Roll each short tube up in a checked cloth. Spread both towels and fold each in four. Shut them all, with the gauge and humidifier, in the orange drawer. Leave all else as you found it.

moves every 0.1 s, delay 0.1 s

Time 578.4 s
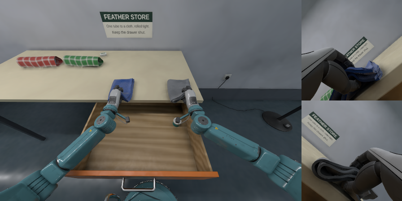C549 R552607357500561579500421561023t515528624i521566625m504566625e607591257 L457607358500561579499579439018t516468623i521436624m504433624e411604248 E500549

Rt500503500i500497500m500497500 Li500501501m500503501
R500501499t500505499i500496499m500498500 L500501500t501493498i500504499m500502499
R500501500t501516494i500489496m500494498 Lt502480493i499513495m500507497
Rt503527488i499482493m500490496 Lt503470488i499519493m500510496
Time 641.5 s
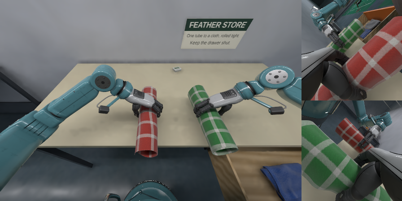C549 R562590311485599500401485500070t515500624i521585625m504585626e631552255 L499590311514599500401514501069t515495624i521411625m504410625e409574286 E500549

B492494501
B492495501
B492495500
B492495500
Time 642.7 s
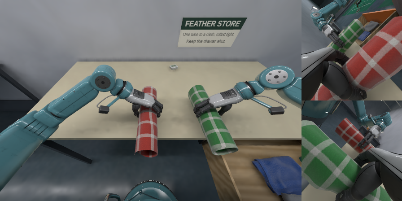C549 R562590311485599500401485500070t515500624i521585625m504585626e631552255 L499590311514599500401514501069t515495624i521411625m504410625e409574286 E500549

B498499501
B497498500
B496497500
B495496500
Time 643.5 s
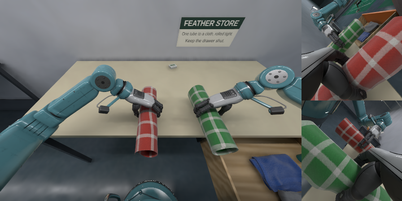C549 R562590311485599500401485500070t515500624i521585625m504585626e631552255 L499590311514599500401514501069t515495624i521411625m504410625e409574286 E500549

B492495501
B492494500
B492494500
B491495500
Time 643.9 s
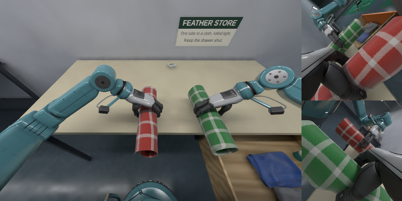C549 R562590311485599500401485500070t515500624i521585625m504585626e632552255 L499590311514599500401514501069t515495624i521411625m504410625e409574286 E500549

B492495500
B493495501
B494496501
B494496500
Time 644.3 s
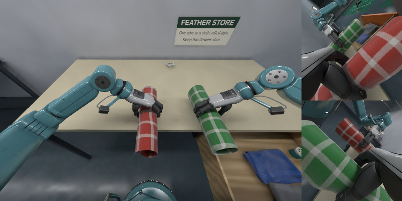C549 R562590311485599500401485500070t515500624i521585625m504585626e632552255 L499590311514599500401514501069t515495624i521411625m504410625e409574286 E500549

B495497500
B496498500
B497498500
hold
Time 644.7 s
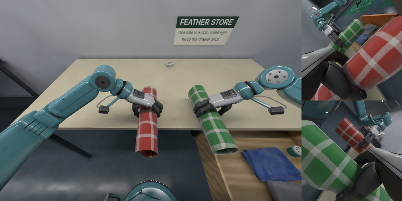C549 R562590311485599500401485500070t515500624i521585625m504585626e631552255 L499590311514599500401514501069t515495624i521411625m504410625e409574286 E500549

hold
B499500500
B498499500
B497498500
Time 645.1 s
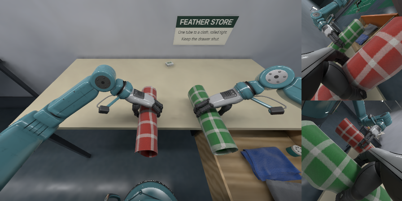C549 R562590310485599500401485500070t515500624i521585625m504585626e632552255 L499590311514599500401514501069t515495624i521411625m504410625e409574286 E500549

B496497500
B494496500
B493495501
B493495501
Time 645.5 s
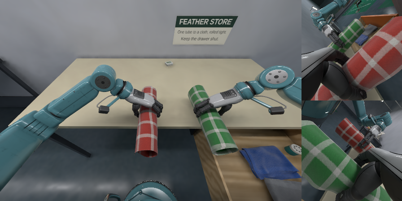C549 R562590311485599500401485500070t515500624i521585625m504585626e632552255 L499590311514599500401514501069t515495624i521411625m504410625e409574286 E500549

B493495500
B492495500
B492495500
B492495500
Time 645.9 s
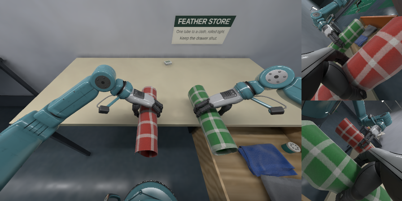C549 R562590311485599500401485500070t515500624i521585625m504585626e631552255 L499590311514599500401514501069t515495624i521411625m504410625e409574286 E500549

B492494501
B492494501
B492495500
B493496500
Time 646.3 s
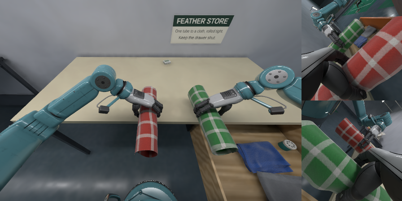C549 R562590311485599500401485500070t515500624i521585625m504585626e631552255 L499590311514599500401514501069t515495624i521411625m504410625e409574286 E500549

B494496500
B494496500
B495497500
B496498501
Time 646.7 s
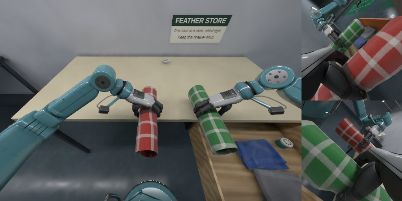C549 R562590311485599500401485500070t515500624i521585625m504585626e631552255 L499590311514599500401514501069t515495624i521411625m504410625e409574286 E500549

B498498501
B499499500
hold
B499499500
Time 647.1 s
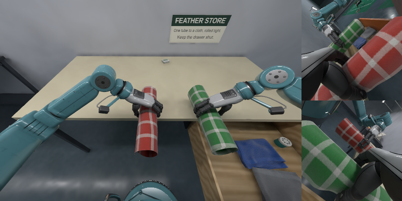C549 R562590311485599500401485500070t515500624i521585625m504585626e631552255 L499590311514599500401514501069t515495624i521411625m504410625e409574286 E500549

B498498500
B496498500
B495497500
B494496500
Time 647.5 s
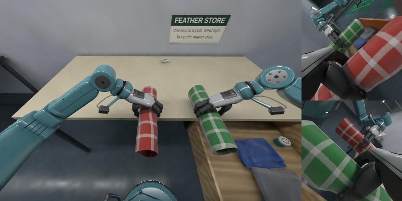C549 R562590311485599500401485500070t515500624i521585625m504585626e631552255 L499590311514599500401514501069t515495624i521411625m504410625e409574286 E500549

B494496500
B493495501
B492495501
B492495500
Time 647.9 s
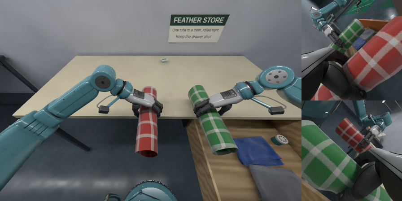C549 R562590311485599500401485500070t515500624i521585625m504585626e632552255 L499590311514599500401514501069t515495624i521411625m504410625e409574286 E500549

B492495500
B492494500
B492494500
B492495501
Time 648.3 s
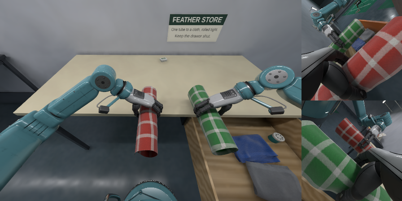C549 R562590311485599500401485500070t515500624i521585625m504585626e632552255 L499590311514599500401514501069t515495624i521411625m504410625e409574286 E500549

B492496501
B493496500
B494496500
B495496500
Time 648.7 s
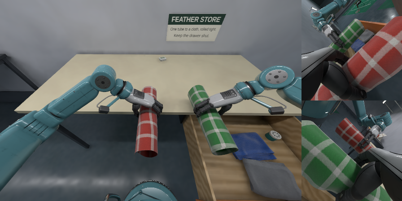C549 R562590311485599500401485500070t515500624i521585625m504585626e632552255 L499590311514599500401514501069t515495624i521411625m504410625e409574286 E500549

B497497500
B498498500
hold
hold
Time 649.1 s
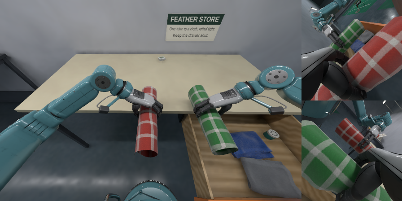C549 R562590311485599500401485500070t515500624i521585625m504585626e631552255 L499590311514599500401514501069t515495624i521411625m504410625e409574286 E500549

B499500500
B497499500
B496498500
B496497501
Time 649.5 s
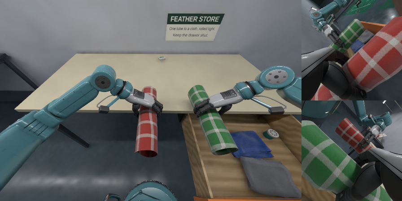C549 R562590311485599500401485500070t515500624i521585625m504585626e631552255 L499590311514599500401514501069t515495624i521411625m504410625e409574286 E500549

B495496501
B494496500
B493495500
B492495500
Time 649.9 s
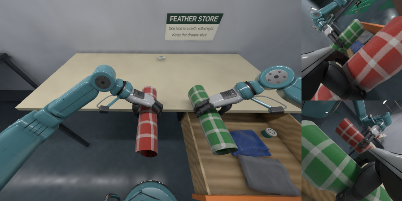C549 R562590311485599500401485500070t515500624i521585625m504585626e631552255 L499590311514599500401514501069t515495624i521411625m504410625e409574287 E500549

B492495500
B492495500
B492494501
B491494501
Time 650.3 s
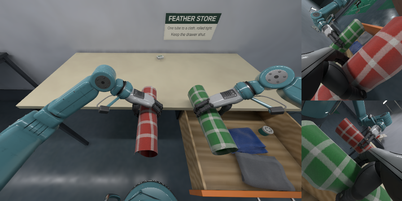C549 R562590311485599500401485500070t515500624i521585625m504585626e631552255 L499590311514599500401514501069t515495624i521411625m504410625e409574287 E500549

B492495500
B492495500
B493495500
B493495501
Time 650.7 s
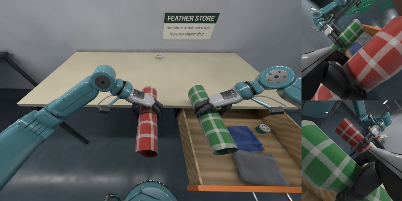C549 R562590311485599500401485500070t515500624i521585625m504585626e631552255 L499590311514599500401514501069t515495624i521411625m504410625e409574286 E500549

B494496501
B495497500
B496498500
B497498500
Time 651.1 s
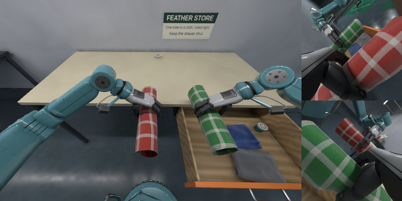C549 R562590311485599500401485500070t515500624i521585625m504585626e631552255 L499590311514599500401514501069t515495624i521411625m504410625e409574286 E500549

hold
hold
B499499500
B497498500
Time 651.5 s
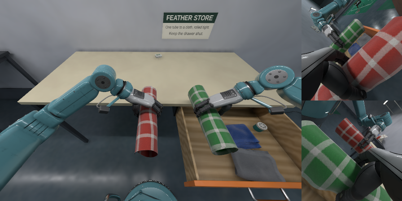C549 R562590311485599500401485500070t515500624i521585625m504585626e631552255 L499590311514599500401514501069t515495624i521411625m504410625e409574286 E500549

B495497500
B494496500
B493495501
B492495501
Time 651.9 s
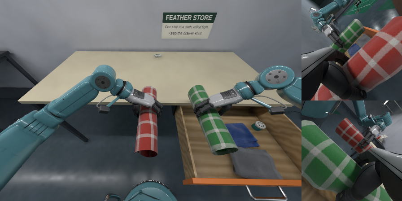C549 R562590311485599500401485500070t515500624i521585625m504585626e631552255 L499590311514599500401514501069t515495624i521411625m504410625e409574287 E500549

B492495500
B493495500
B494496500
B495497500
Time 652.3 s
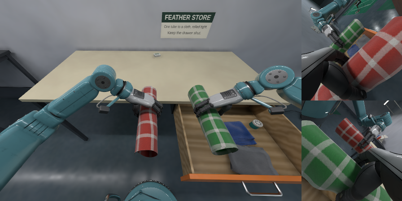C549 R562590311485599500401485500070t515500624i521585625m504585626e631552255 L499590311514599500401514501069t515495624i521411625m504410625e409574287 E500549

B496498500
hold
B500499500
B500498500
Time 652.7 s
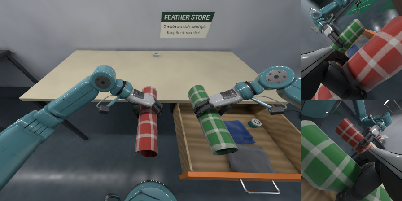C549 R562590311485599500401485500070t515500624i521585625m504585626e631552255 L499590311514599500401514501069t515495624i521411625m504410625e409574286 E500549

B500497500
B500495500
B500494500
B500493500
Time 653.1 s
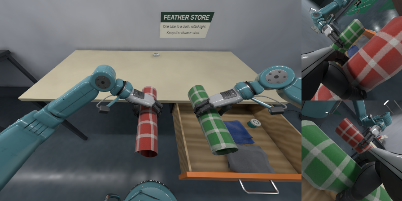C549 R562590311485599500401485500070t515500624i521585625m504585626e631552255 L499590311514599500401514501069t515495624i521411625m504410625e409574286 E500549

B500492500
B500491500
B500490500
B500490500
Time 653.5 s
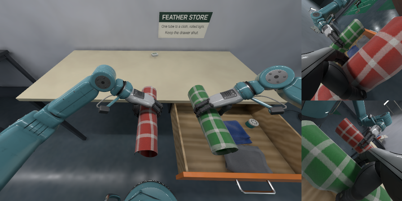C549 R562590311485599500401485500070t515500624i521585625m504585626e631552255 L499590311514599500401514501069t515495624i521411625m504410625e409574286 E500549

B500490500
B500490500
B500491500
B500491500
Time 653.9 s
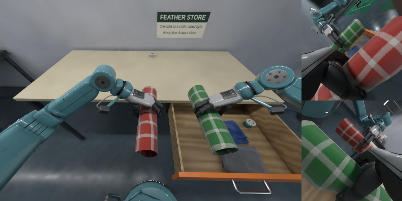C549 R562590311485599500401485500070t515500624i521585625m504585626e631552255 L499590311514599500401514501069t515495624i521411625m504410625e409574286 E500549

B501492500
B501493500
B500495500
B500496500
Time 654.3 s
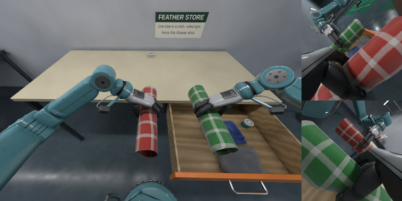C549 R562590311485599500401485500070t515500624i521585625m504585626e631552255 L499590311514599500401514501069t515495624i521411625m504410625e409574286 E500549

B500497500
hold
hold
B500498500
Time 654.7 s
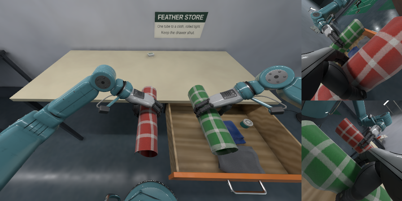C549 R562590311485599500401485500070t515500624i521585625m504585626e631552255 L499590311514599500401514501069t515495624i521411625m504410625e409574286 E500549

B500496500
B500495500
B500494500
B500493500
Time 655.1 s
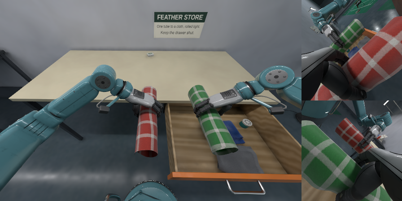C549 R562590311485599500401485500070t515500624i521585625m504585626e631552255 L499590311514599500401514501069t515495624i521411625m504410625e409574286 E500549

B500492500
B500491500
B500490500
B500490500
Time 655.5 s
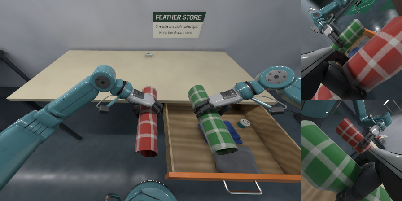C549 R562590311485599500401485500070t515500624i521585625m504585626e631552255 L499590311514599500401514501069t515495624i521411625m504410625e409574286 E500549

B500490500
B500490500
B500491500
B500492499
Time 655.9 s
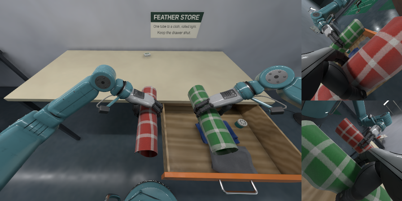C549 R562590311485599500401485500070t515500624i521585625m504585626e631552255 L499590311514599500401514501069t515495624i521411625m504410625e409574286 E500549

B500493499
B500494500
B500495501
B500496500
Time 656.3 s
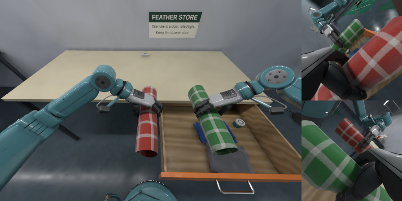C549 R562590311485599500401485500070t515500624i521585625m504585626e631552255 L499590311514599500401514501069t515495624i521411625m504410625e409574286 E500549

hold
hold
B500499500
B500497500
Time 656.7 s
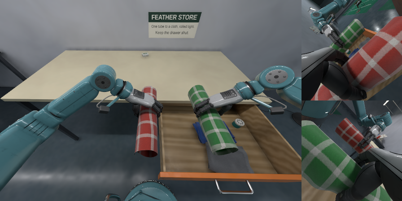C549 R562590311485599500401485500070t515500624i521585625m504585626e632552255 L499590311514599500401514501069t515495624i521411625m504410625e409574286 E500549

B500495500
B500494500
B500493500
B500492500
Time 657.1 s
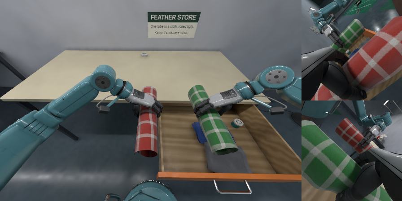C549 R562590311485599500401485500070t515500624i521585625m504585626e631552255 L499590311514599500401514501069t515495624i521411625m504410625e409574286 E500549

B500491500
B500491500
B501490500
B501490500
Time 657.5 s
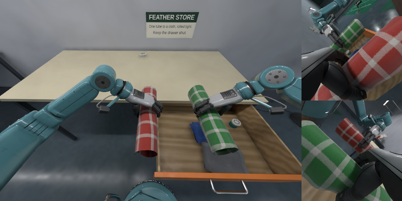C549 R562590311485599500401485500070t515500624i521585625m504585626e631552255 L499590311514599500401514501069t515495624i521411625m504410625e409574286 E500549

B500490500
B500491500
B500492500
B500492500
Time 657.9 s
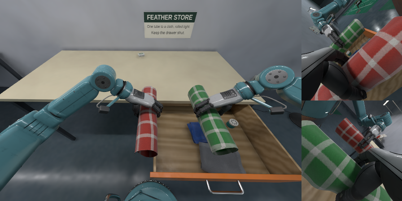C549 R562590311485599500401485500070t515500624i521585625m504585626e631552255 L499590311514599500401514501069t515495624i521411625m504410625e409574286 E500549

B500493500
B500494500
B500496500
B500497500
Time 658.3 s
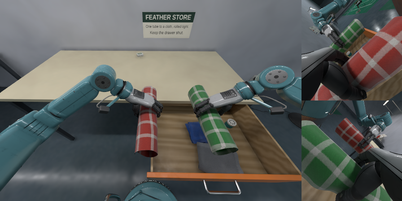C549 R562590311485599500401485500070t515500624i521585625m504585626e631552255 L499590311514599500401514501069t515495624i521411625m504410625e409574286 E500549

hold
hold
B500499500
B500497500
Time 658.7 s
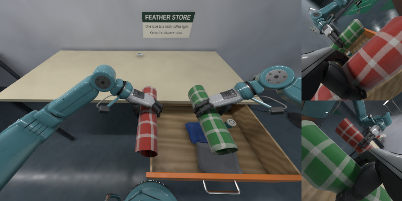C549 R562590311485599500401485500070t515500624i521585625m504585626e631552255 L499590311514599500401514501069t515495624i521411625m504410625e409574286 E500549

B500495500
B500493500
B500492500
B500491500
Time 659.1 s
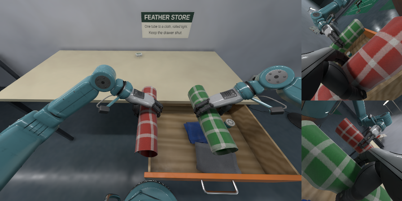C549 R562590311485599500401485500070t515500624i521585625m504585626e631552255 L499590311514599500401514501069t515495624i521411625m504410625e409574286 E500549

B500491500
B500490500
B500490500
B500490500
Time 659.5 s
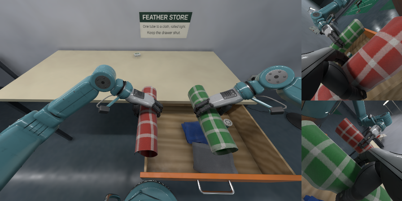C549 R562590311485599500401485500070t515500624i521585625m504585626e631552255 L499590311514599500401514501069t515495624i521411625m504410625e409574286 E500549

B500491500
B500491500
B500492500
B500493499
